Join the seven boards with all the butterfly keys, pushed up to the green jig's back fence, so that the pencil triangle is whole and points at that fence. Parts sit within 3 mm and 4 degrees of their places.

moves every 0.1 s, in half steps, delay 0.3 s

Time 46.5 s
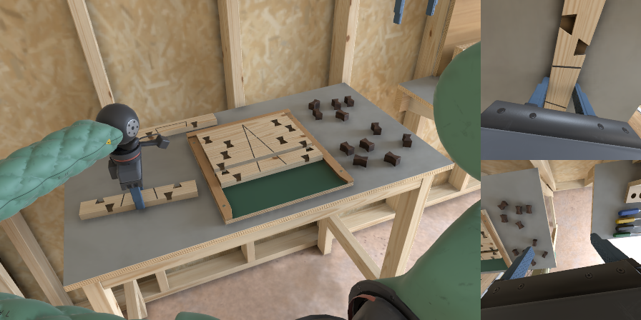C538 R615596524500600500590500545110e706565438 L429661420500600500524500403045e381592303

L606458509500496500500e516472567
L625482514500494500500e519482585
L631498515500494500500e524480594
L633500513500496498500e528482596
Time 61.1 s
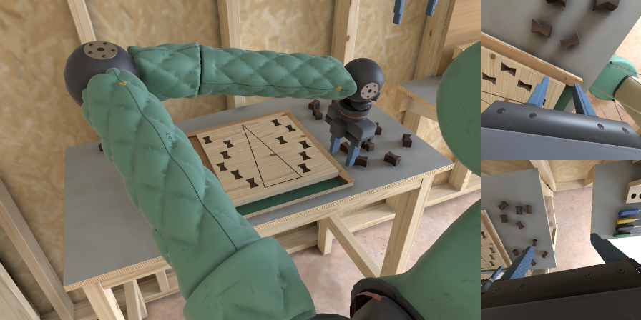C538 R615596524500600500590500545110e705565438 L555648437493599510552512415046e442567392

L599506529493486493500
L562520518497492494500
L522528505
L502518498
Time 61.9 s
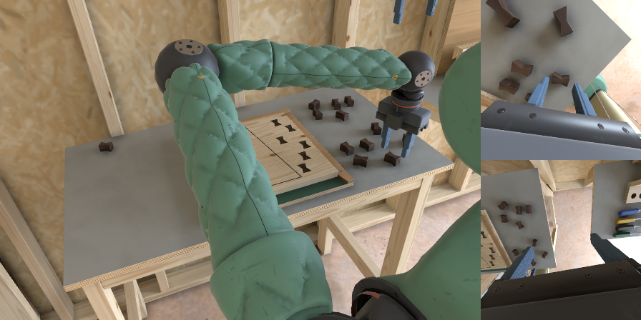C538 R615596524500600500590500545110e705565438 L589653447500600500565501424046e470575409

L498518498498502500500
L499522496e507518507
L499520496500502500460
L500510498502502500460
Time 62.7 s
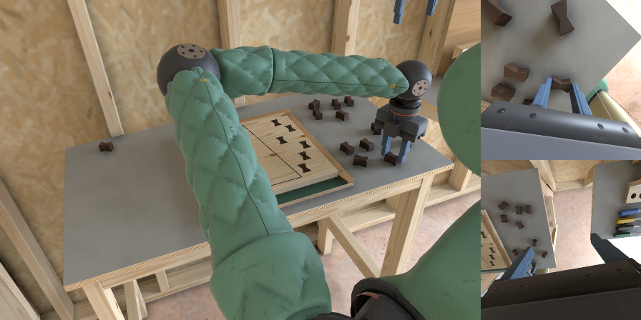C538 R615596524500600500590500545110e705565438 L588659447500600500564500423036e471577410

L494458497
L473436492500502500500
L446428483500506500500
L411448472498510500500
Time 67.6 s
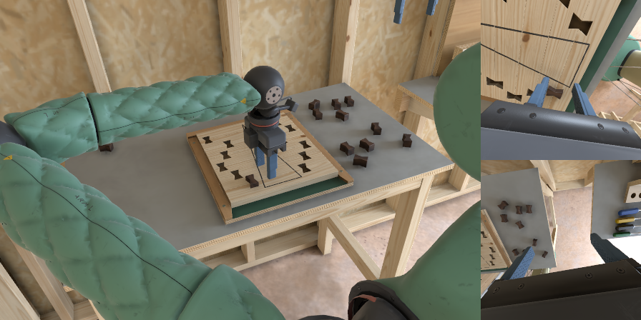C538 R615595524500600500590500545110e706565438 L509648428500600500548500412046e405578360

L626496536502456498500e609492597
L624496538502458498500e606494586
L624500538500458498500e614500583
L615504535500460500500e608502572
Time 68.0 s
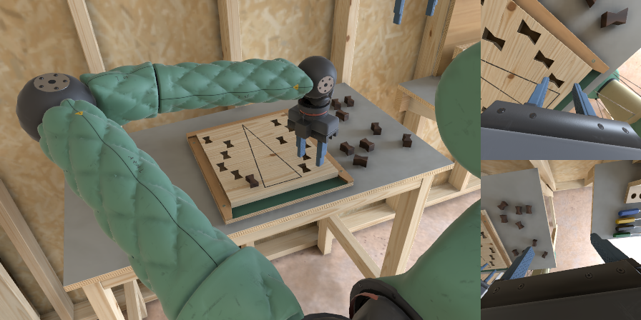C538 R615596524500600500590500545110e706565438 L533648436500600500570500429046e425574382

L576520522502474500500e574514550
L533532508502488498500e535522527
L504524499e512526514
hold
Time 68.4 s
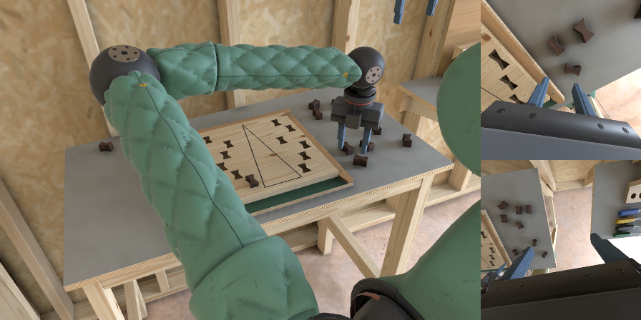C538 R615596524500600500590500545110e706565438 L563649445499600499591500458046e449571398

hold
hold
L500508498500504500500
L500518498500506500500
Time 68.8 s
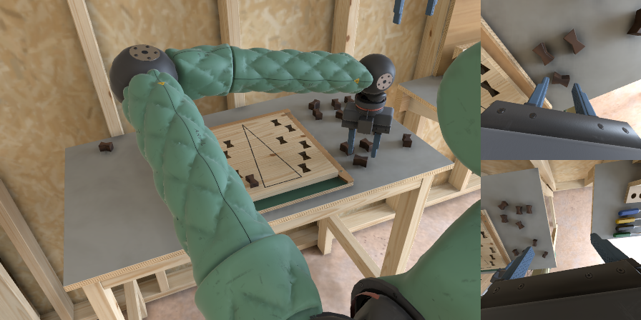C538 R615595524500600500590500545110e705565438 L568654447500600500593500463046e453573401

L498522498
L498518498502502500460
L499510496500502500460
L501502496500500500460
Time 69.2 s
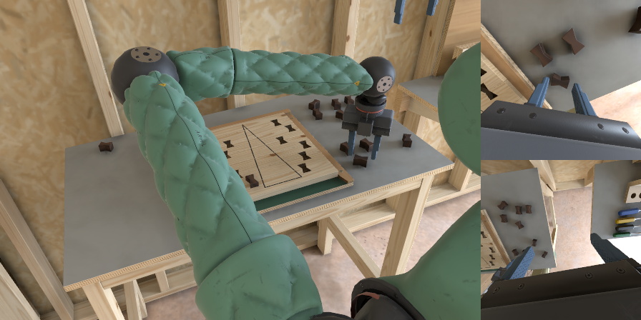C538 R616596524500600500590500544110e706565438 L568656447500600500592500460046e453574402

L500498498500500500460
L498498498500500500490
L498498498500500500490
L498494498502500500490
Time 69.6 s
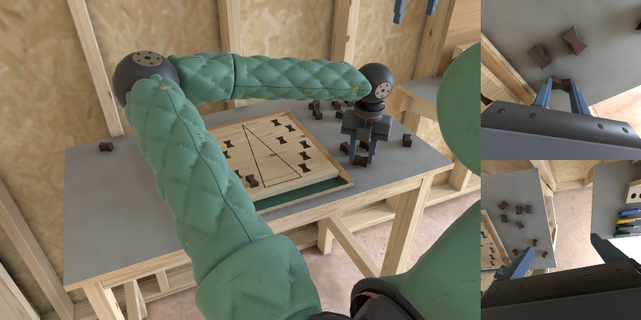C538 R615596524500600500590500545110e705565438 L568659447500600500592500460033e453576402

L500478498
L497458496500502500500
L473436489498516500500
L444428481496534499500
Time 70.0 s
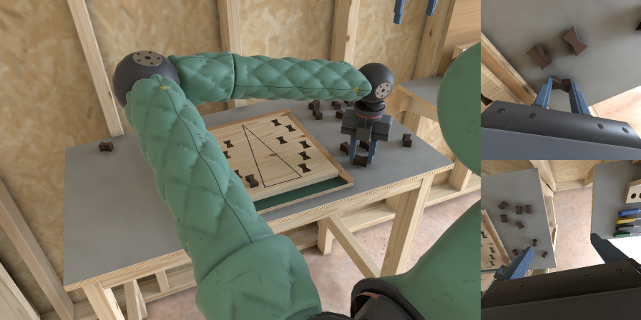C538 R615596524500600500590500545110e705565438 L568659447500600500591500460033e453576402

L411452472494552499500
L387484465492568501500
L382504465490572503500e418530449
L387504467491568505500
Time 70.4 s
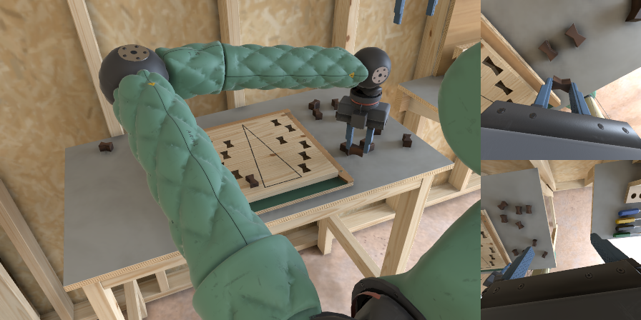C538 R615596524500600500590500545110e705565438 L564649446500600500588500452033e447572397

L413502473493554505500
L444500481496536503500
L475498491498518502500
hold
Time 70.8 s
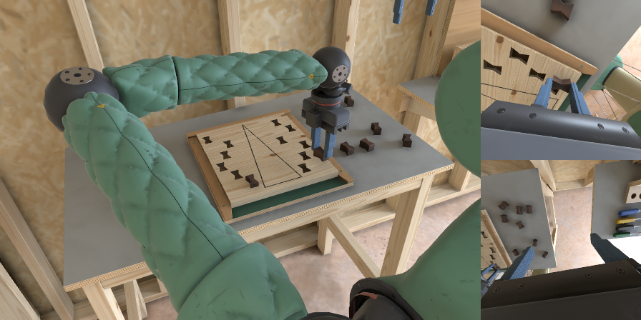C538 R615596524500600500590500545110e706565438 L538646438497600494550496413033e428576385

L498498498
hold
hold
hold
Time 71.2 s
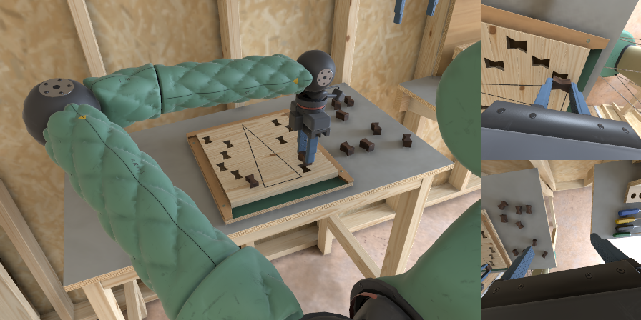C538 R616596524500600500590500545110e706565438 L530647436494600493534495406033e423577381

L498512498
L498526498
L501524496
L501514496
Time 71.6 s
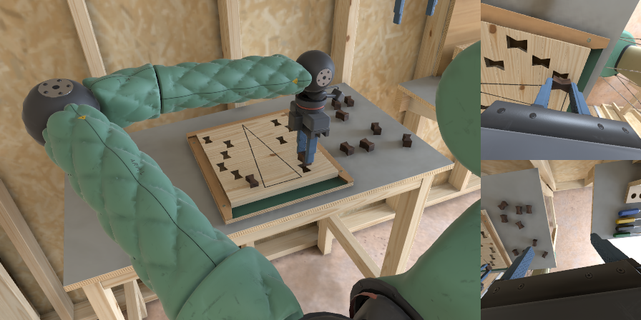C538 R615596524500600500590500545110e706565438 L530647436494600493534495406033e423577381

L502506498
L504500501
L504502502
L501502504502500498500
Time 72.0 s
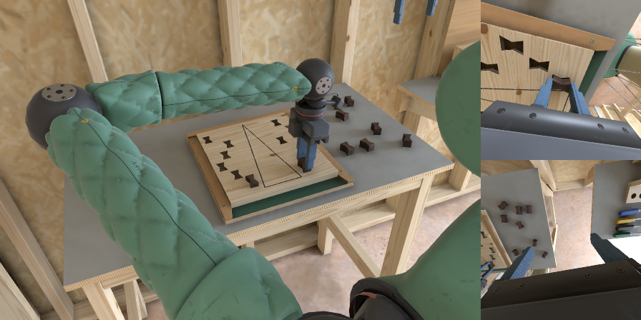C538 R615596524500600500590500545110e706565438 L530652436494600493534495406033e423580381

L499506504507500495500
L500506498511500491500
L501510496511500491500
L499510496509500493500
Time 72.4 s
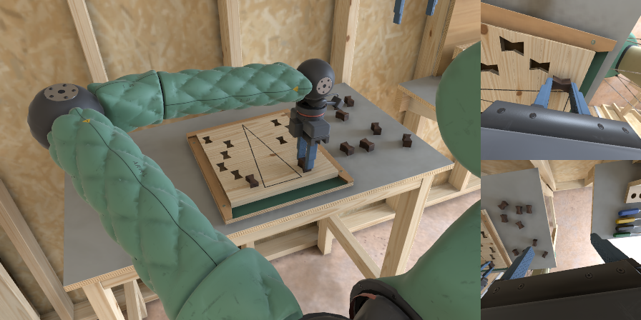C538 R615595524500600500590500545110e706565438 L530652437494599492535495406033e423580382

hold
L500500498502500498500
hold
hold
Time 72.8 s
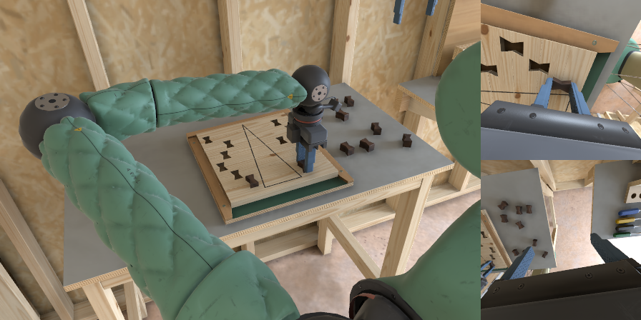C538 R615596524500600500590500545110e706565438 L530654436499600498534499406033e420583379

L500498498500500500510
hold
L500496498
L500492498
L502476498502500498500
L510462501502502498500e511482505
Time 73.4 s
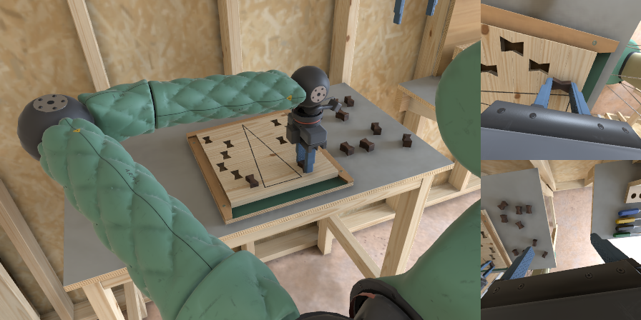C538 R615596524500600500590500545110e706565438 L530654436499600499534500406033e419583379

L546468518500510500500
L586482533500520500503
L611494544500526500500
L615498547500528500500
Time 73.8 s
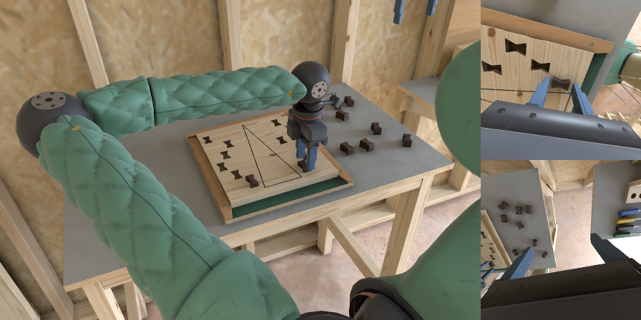C538 R615596524500600500590500545110e706565438 L531650437500600500534500406043e420581379

L615498545500528500500e607510578
L612496542502528498500e604510568
L612494542502528498500
L613496543502528500500
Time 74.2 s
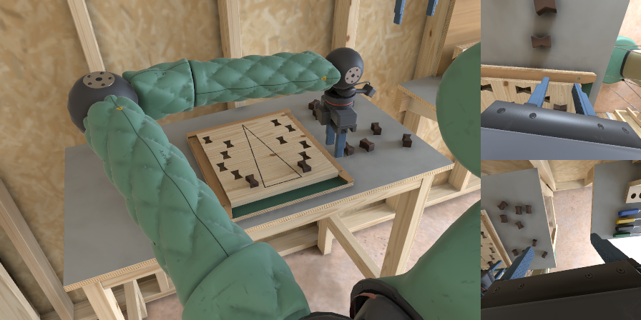C538 R616596524500600500590500545110e706565438 L553648446500600499517500401046e438581394

L611496544502526500500
L613498545500528498500
L607502544500526498500
L602506539502524498500
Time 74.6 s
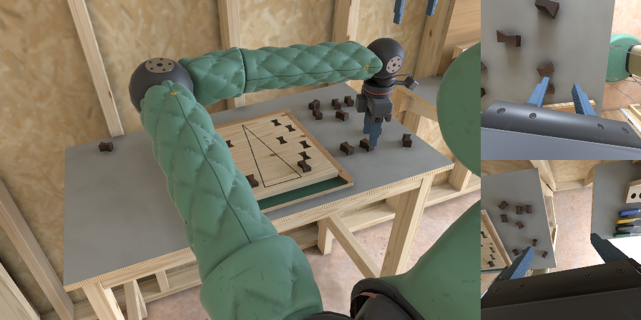C538 R615596524500600500590500545110e705565438 L574648454500600500499500400046e461581407

L565518524502516500500
L525528509
L502520500502502498500
hold
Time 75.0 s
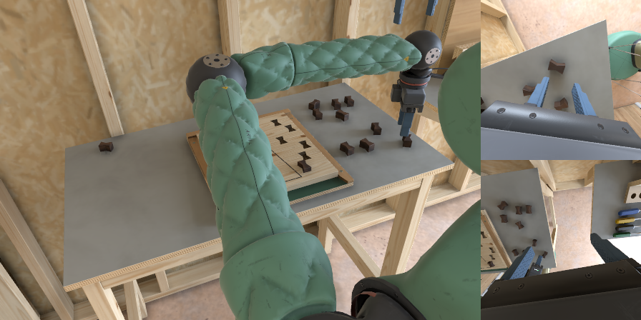C538 R615596524500600500590500545110e705565438 L601649465500600499477499403046e485585416

L498498498
hold
hold
hold
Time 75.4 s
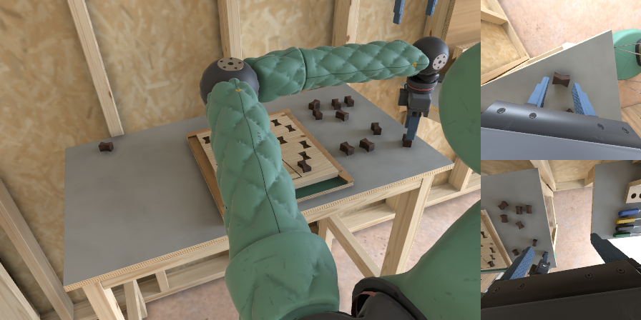C538 R615596524500600500590500545110e705565438 L604654467500600500473500404046e488588417

L496508498
L497518496500502500500
L499522496
L498518498500502500460
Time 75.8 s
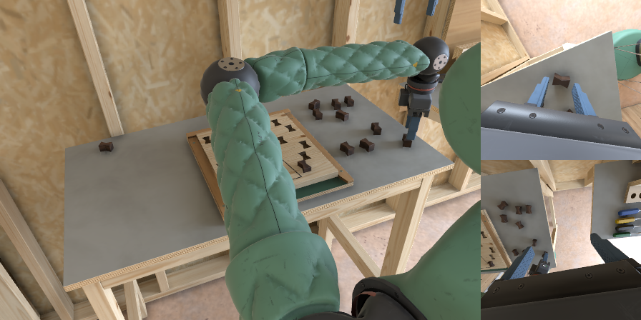C538 R616596524500600500590500545110e705565438 L605654467500600500473500404046e489588417

L498510498500500500460
L500502498500500500460
L501496496500500500460
L499496496500500500490
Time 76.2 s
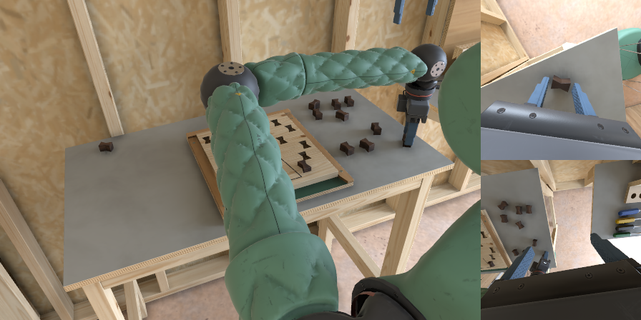C538 R615596524500600500590500545110e705565438 L605658467500600500472500404046e488590418

L498496498502500500490
L500492498502500500490
L500476498500500500500
L495456495
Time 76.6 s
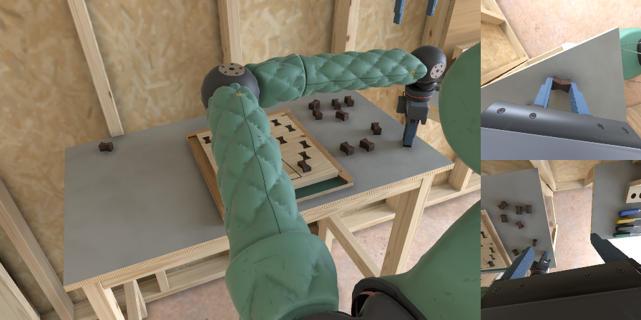C538 R615596524500600500590500545110e705565438 L605659467500600500472500404033e488591418

L471436490500496500500
L444428481500492502500
L413452471500486502500
L389482466498482502500e409488470
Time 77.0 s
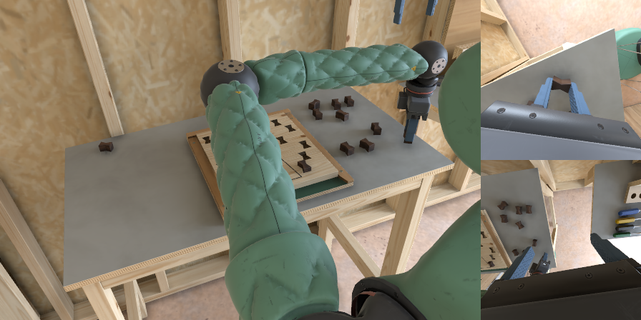C538 R615596524500600500590500545110e705565438 L604655467500600500472500404033e488588417

L376498462498480502500
L378500462498482504500
L376500460498482504500
L378500460498480504500
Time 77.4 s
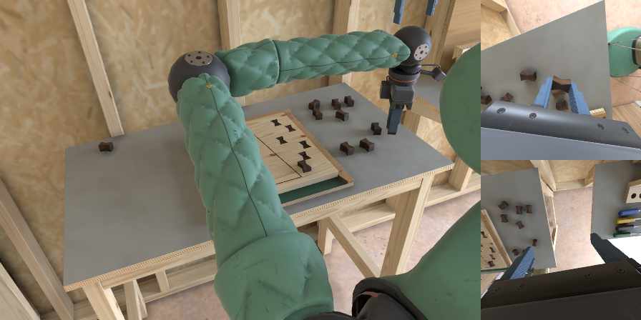C538 R615596524500600500590500545110e705565438 L590645463499600500480500402033e471581411

L376500460498480504500
L376500462498482504500e407502440
L378498462498482502500e413500437
L376498462498480502500
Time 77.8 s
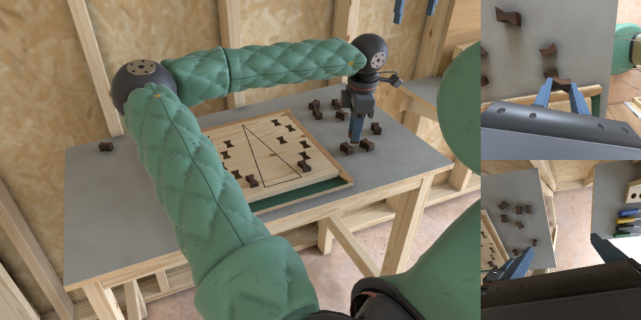C538 R615596524500600500590500545110e706565438 L561646454497600499496499400033e448580401

L378500462498480504500
L378500462498480504500
L378500460498482504500e424508420
L378498460498482502500e430506416
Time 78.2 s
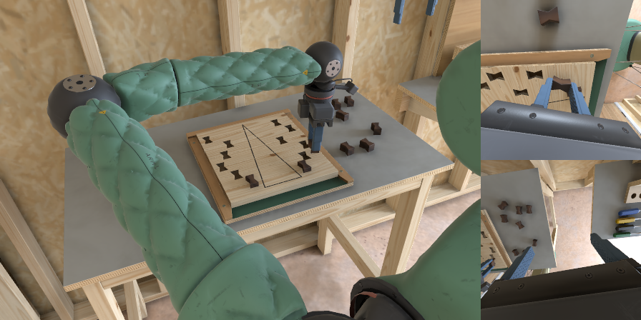C538 R615596524500600500590500545110e706565438 L534646446496600497510497401033e427579385

L380498462498482502500e436510417
L388498463498482502500e443512422
L415500471498486502500
L442498480498490502500
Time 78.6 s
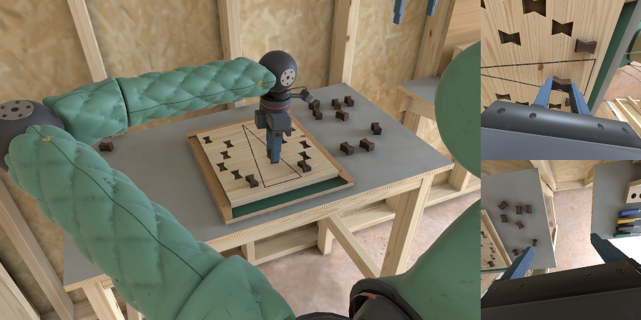C538 R615596524500600500590500545110e706565438 L508646439495600495524496403033e409580366

L475498491
L492496497
hold
hold
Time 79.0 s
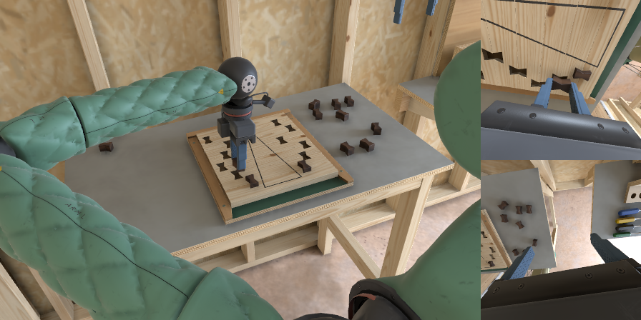C538 R615595524500600500590500545110e706565438 L489647433495600493534495406033e399581352

L499514496502500500500
L501528496
L501524496
L500512498
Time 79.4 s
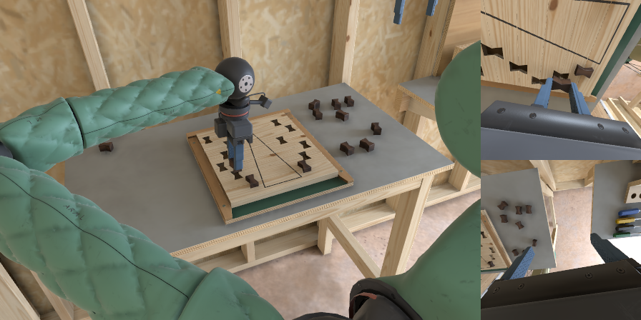C538 R615596524500600500590500545110e706565438 L488647433494600492535495406033e399581351

L504506499
L506502501
L502502502
L499502504
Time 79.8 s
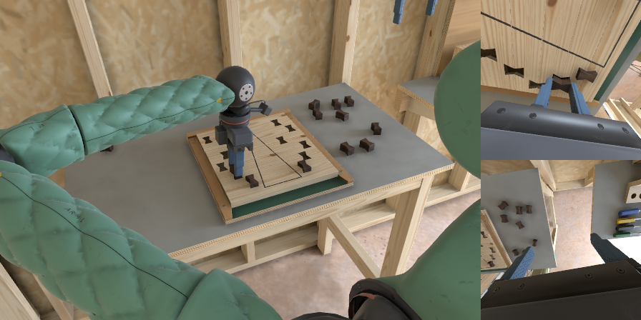C538 R615596524500600500590500545110e706565438 L488651433494600493535495406033e398584351

L498502500505500495500
L498506498511500491500
L498510498513500492500
L498508498509500493500
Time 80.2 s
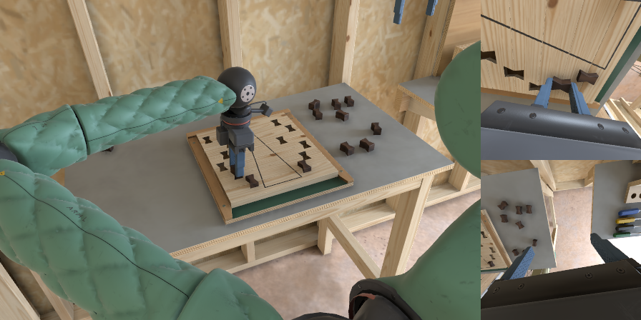C538 R615596524500600500590500545110e706565438 L488652433494600492535495406033e399584352

hold
L500500498
L500500498502500500500
hold
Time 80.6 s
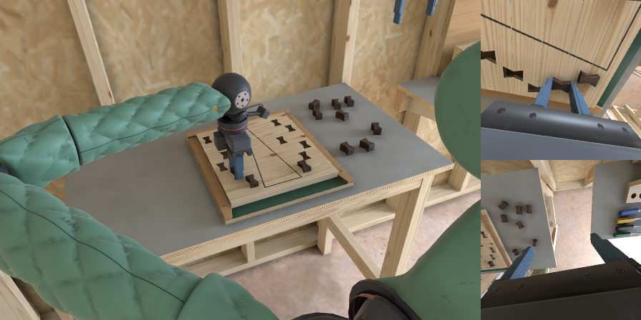C538 R615596524500600500590500545110e706565438 L488654433499600499534499406033e396588348

hold
L498498498500500500510
hold
L500496498
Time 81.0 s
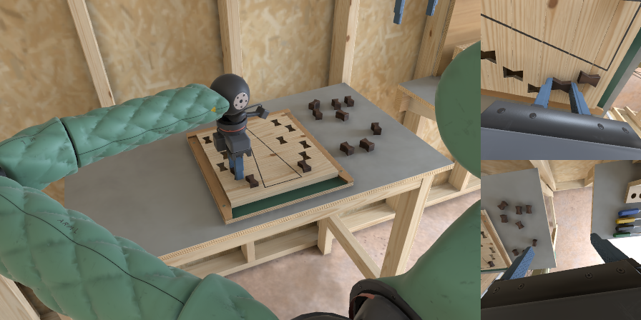C538 R615596524500600500590500545110e706565438 L488654433500600500534500406033e395588347

L500492498
L502476498e505488507
L510464501
L547466514
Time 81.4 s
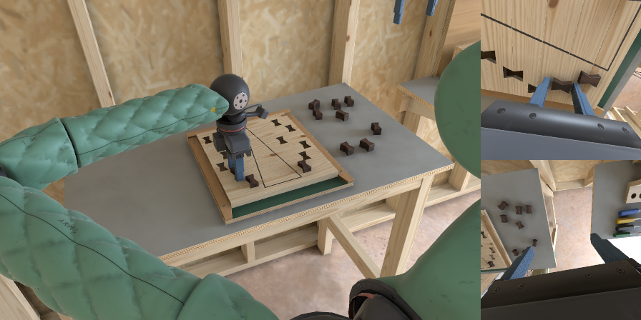C538 R615596524500600500590500545110e706565438 L488654433500600500534500406043e395588347

L587482531500498500503
L610494540500496500500e567488603
L615498543500496500500
L616496541502496500500
